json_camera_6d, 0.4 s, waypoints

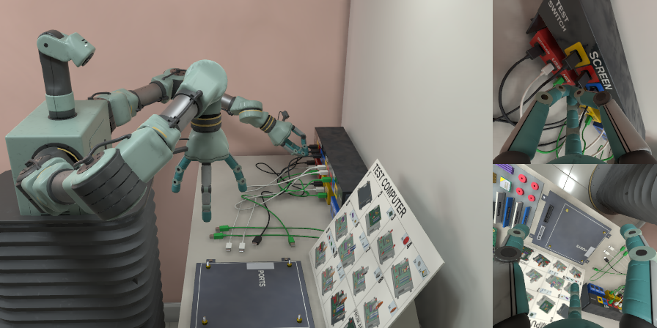R -78 65 1082, 0 91 41, -2 -41 91, 142, tips 0 -82 147, 71 41 147, -71 41 147. L 205 -48 1809, 81 53 26, 59 -74 -32, 0, tips 0 -2 143, 5 -9 149, -5 -9 149. Base. Camera 805, 0 -91 -41
{"right": {"position": [-0.078, 0.065, 1.082], "rotation": [-1.000, 0.010, -0.022, -0.024, -0.409, 0.912], "gripper": 0.142, "thumb": [0.000, -0.082, 0.147], "index": [0.071, 0.041, 0.147], "middle": [-0.071, 0.041, 0.147]}, "left": {"position": [0.205, -0.048, 1.809], "rotation": [-0.026, -0.409, 0.912, 0.592, -0.742, -0.316], "gripper": 0.000, "thumb": [0.000, -0.002, 0.143], "index": [0.005, -0.009, 0.149], "middle": [-0.005, -0.009, 0.149]}, "base": [0.000, 0.000, 0.000]}

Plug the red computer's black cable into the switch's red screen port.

{"right": {"position": [-0.079, 0.065, 1.082], "rotation": [-1.000, 0.010, -0.021, -0.024, -0.409, 0.912], "gripper": 0.142, "thumb": [0.000, -0.082, 0.147], "index": [0.071, 0.041, 0.147], "middle": [-0.071, 0.041, 0.147]}, "left": {"position": [0.207, -0.048, 1.808], "rotation": [-0.026, -0.409, 0.912, 0.585, -0.746, -0.318], "gripper": 0.025, "thumb": [0.000, 0.022, 0.147], "index": [0.016, -0.010, 0.146], "middle": [-0.018, -0.009, 0.145]}, "base": [0.000, 0.000, 0.000]}
